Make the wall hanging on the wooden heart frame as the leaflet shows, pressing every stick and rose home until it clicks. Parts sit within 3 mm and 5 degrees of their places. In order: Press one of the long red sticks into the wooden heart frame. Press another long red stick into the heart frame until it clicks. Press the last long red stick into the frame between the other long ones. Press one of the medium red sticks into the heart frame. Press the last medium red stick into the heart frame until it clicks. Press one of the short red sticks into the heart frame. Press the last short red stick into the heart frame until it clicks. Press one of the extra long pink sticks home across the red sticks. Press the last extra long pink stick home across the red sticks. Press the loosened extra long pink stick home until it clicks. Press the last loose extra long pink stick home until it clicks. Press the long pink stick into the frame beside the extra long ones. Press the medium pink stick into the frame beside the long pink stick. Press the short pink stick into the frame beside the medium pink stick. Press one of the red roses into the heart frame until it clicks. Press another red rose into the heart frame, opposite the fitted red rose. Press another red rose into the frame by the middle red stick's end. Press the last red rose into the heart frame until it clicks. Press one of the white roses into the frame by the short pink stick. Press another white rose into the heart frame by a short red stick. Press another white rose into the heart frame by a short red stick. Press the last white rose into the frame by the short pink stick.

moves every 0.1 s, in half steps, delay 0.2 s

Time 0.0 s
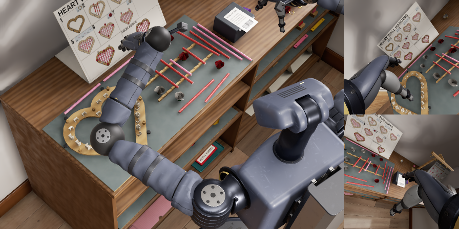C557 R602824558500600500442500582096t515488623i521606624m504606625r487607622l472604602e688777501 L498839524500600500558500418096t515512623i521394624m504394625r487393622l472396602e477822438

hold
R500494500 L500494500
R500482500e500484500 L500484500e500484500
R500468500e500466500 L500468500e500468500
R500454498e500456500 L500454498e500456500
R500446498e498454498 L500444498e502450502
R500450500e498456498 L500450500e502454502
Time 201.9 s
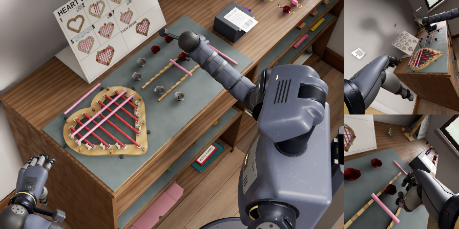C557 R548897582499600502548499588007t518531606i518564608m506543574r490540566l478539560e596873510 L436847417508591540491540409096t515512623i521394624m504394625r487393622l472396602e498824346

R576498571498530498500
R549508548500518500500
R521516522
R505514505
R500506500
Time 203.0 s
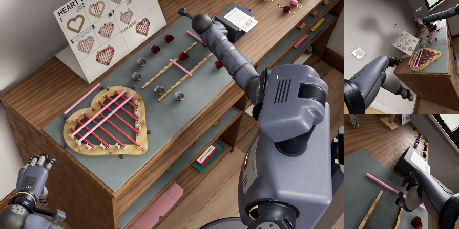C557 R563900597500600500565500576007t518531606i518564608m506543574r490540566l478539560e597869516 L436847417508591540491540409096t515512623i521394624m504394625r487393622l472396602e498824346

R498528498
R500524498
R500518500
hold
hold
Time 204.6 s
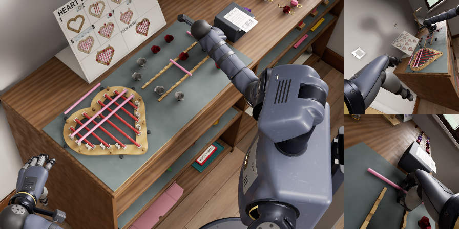C557 R563907596500600500565500576000t517536607i519556608m506543574r490540566l478539560e597870513 L436847417508591540491540409096t515512623i521394624m504394625r487393622l472396602e498824346

R500498500t503520487i505480486m500500497r500500497l501500497
R500486500t503520488m500500497
R498468498m500500497r500500497l500500498
R493450491500498500500m500500497r500500497l500500498
R483438481500494500500
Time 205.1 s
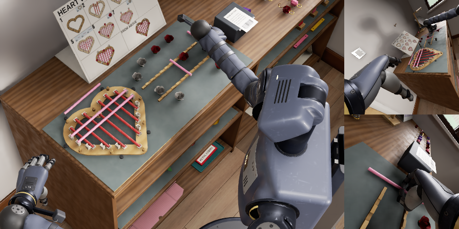C557 R563905596500600500565500576000t518538605i519555607m506543569r490540561l479540555e597870514 L436847417508591540491540409096t515512623i521394624m504394625r487393622l472396602e498824346

R464446460502482500500i505480485m500500497r500501497l500501498e509502497
R445464439504470499500e515510484
R435486425506464499500e515518472
R431496422506464501500m500501498r500501499l500501498e511518469
R429500422506464501500
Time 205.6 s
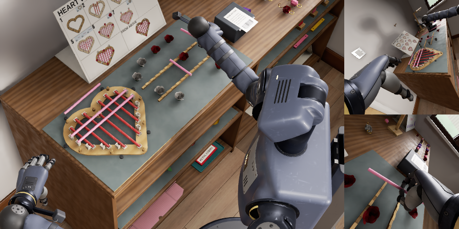C557 R555894588500600502555498584000t518538605i519555608m506543565r490541558l479541553e598871513 L436847417508591540491540409096t515512623i521394624m504394625r487393622l472396602e498824346

R430502420506464501500
R430502420504464501500m500501499r499501499
R431500422504464501500
R431500422506464501500e500506486
R431500422506464503500e498504489
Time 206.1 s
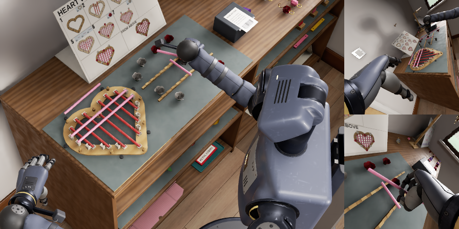C557 R535893565498600508521492597000t518538605i519555608m506545563r490542556l478541551e599876504 L436847417508591540491540409096t515512623i521394624m504394625r487393622l472396602e498824346

R431500422506462503500e491506491
R429500422504462501500e485506490
R429500422504464501500e481504491
R431500422506464501500e479504493
R432500420506464501500e479504493
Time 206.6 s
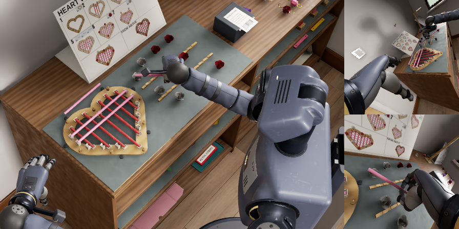C557 R516893544494599512487487598000t518538605i519555608m506545563r490542556l478542551e596877502 L436846417508591540491540409096t515512623i521394624m504394625r487393622l472396602e498824346

R431500422506464501500e473502494
R431500422506464503500t503519488i505479484r500501500e471502493
R431502422504464501500
R431500422504464501500
R431500422506462501500
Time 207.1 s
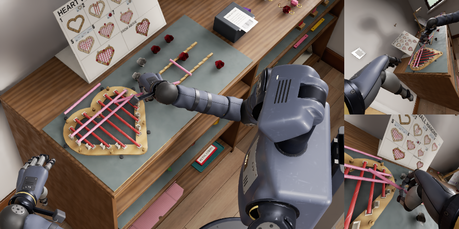C557 R497893523489598516456481588000t518538605i519555608m506545563r490543556l478542551e588878500 L436847417508591540491540409096t515512623i521394624m504394625r487393622l472396602e498824346

R433500425506464503500
R437502427504466503500
R443508436504474501500e463498490
R454514448502484500500e468498487
R474518472e483500489
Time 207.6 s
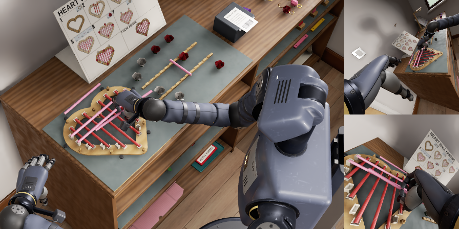C557 R480893505484597516432477570000t518538605i519555608m506545563r490543556l478542551e580878497 L436847417508591540491540409096t515512623i521394624m504394625r487393622l472396602e498824346

R493520491
R500514500
hold
hold
hold
